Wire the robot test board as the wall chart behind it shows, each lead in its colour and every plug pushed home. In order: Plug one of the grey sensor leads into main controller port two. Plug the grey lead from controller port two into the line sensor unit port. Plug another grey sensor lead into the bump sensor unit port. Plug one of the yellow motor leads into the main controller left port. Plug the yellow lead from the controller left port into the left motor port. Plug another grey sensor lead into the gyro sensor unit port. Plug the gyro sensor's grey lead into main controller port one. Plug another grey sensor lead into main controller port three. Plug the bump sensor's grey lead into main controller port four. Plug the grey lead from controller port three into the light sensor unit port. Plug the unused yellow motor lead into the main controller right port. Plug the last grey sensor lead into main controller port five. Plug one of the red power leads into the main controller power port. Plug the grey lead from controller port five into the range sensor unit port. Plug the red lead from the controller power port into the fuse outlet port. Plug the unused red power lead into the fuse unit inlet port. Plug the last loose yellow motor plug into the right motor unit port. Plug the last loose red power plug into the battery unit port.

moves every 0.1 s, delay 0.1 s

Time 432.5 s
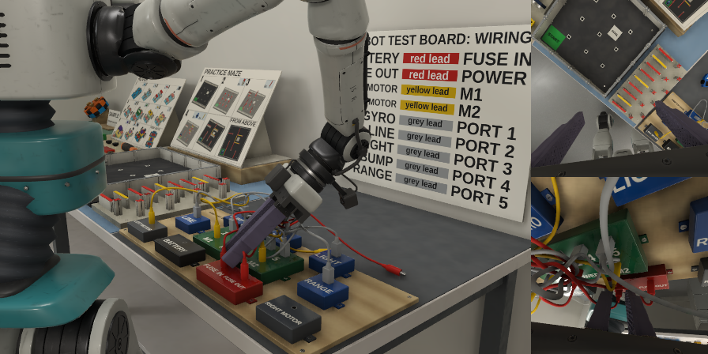C515 R484583431430571489515500401021e514477394 L410514540500600500600500497128e342459512

R521475504500500499500
R523468506501499497500
R522465508503498495500
R520470511505496492500e483488490
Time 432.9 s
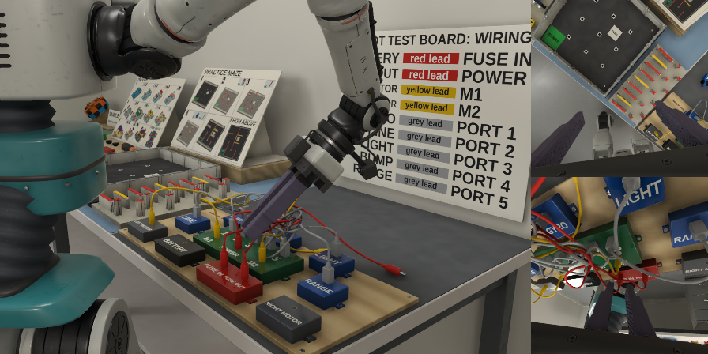C515 R493571433433574490516501401021e510472392 L410514540500600500600500497128e342459512

R520478514507493488500
R523488518508491484500
R525496521508491482500
R527501522508490482500
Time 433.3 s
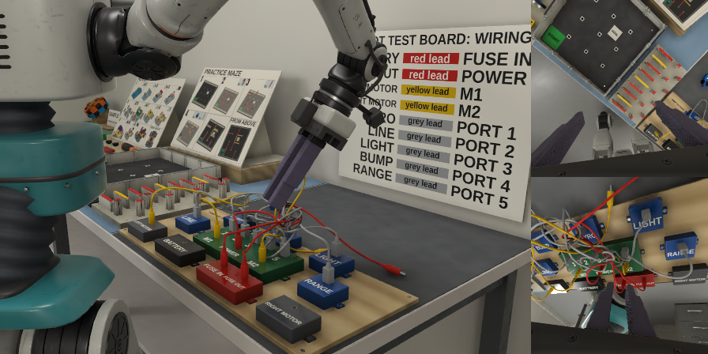C515 R503563440451587492528507404021e503467389 L410514540500600500600500497128e342459512

R527502521507489481500
R527502521506489481500
R526502520506490482500
R523506518505491484500
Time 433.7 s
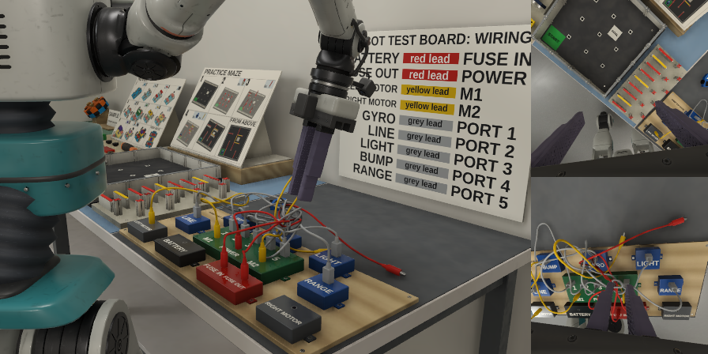C515 R515563449479598495546505411021e503465389 L410514540500600500600500497128e342459512

R518509514503492487500e506502504
R512512509502495491500e507504504
R507513506501497495500
R503510502
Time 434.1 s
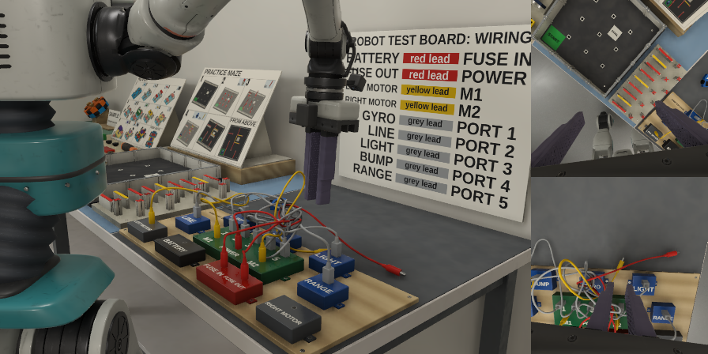C515 R522567455496600498555501416021e505466391 L410514540500600500600500497128e342459512

R501506500
R500502500
hold
hold
hold
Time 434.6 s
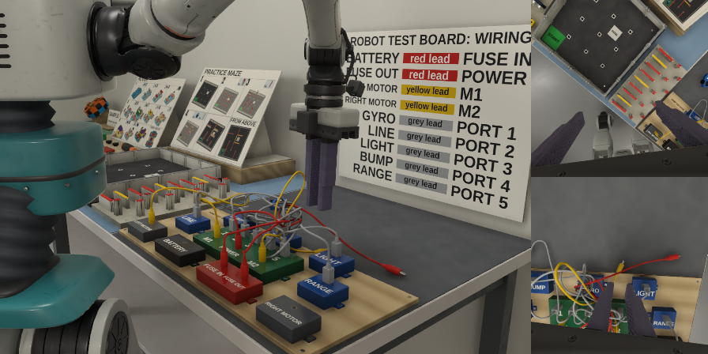C515 R522570455497600498556500417021e507466392 L410514540500600500600500497128e342459512

R500505499501499499504
R499512499502498497500
R499519499504497494500
R500524499506496492500
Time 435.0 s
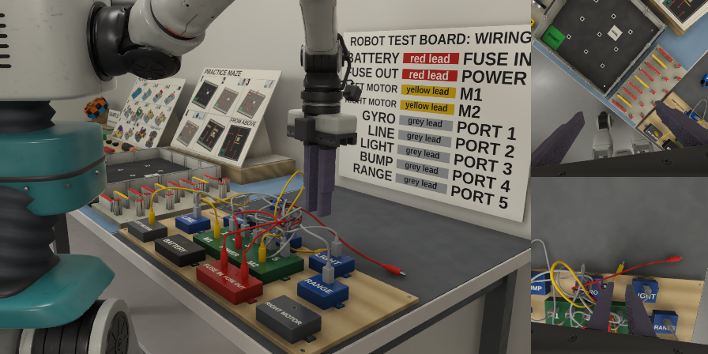C515 R522573455500600500557500418025e507467392 L410514540500600500600500497128e342459512

R503527501508496489500e499507494
R506528504510496487500e500515491
R506525506510497487500
R507520507509499489500e500522489
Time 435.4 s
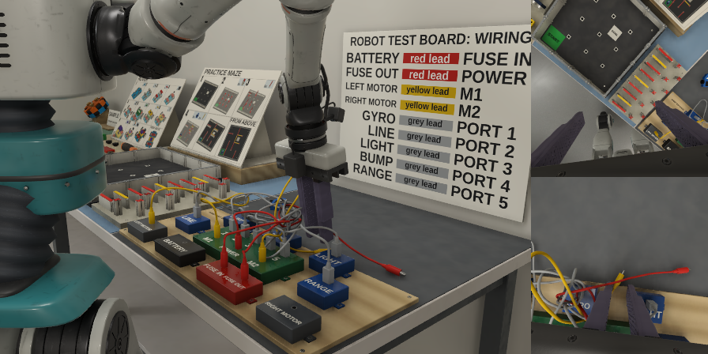C515 R523586455517598514562500422025e507470390 L410514540500600500600500497128e342459512

R507514506506500492500e503516496
R505509504503500495500e504509499
R502505502e504504502
R502504501e505500505
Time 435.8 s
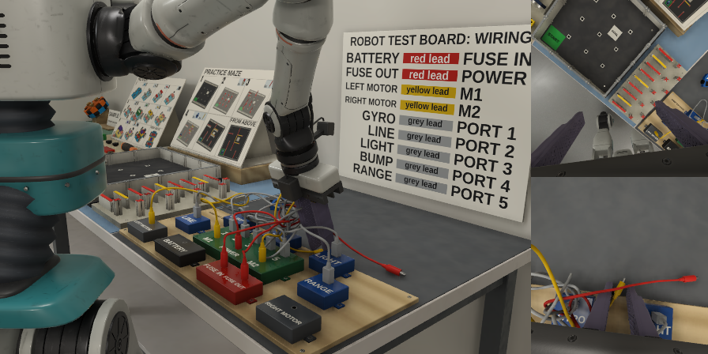C515 R525591458527594521562500422025e508477387 L410514540500600500600500497128e342459512

R502504501500499500500e503499503
R502504500500499500474e501501501
Re501502500
hold
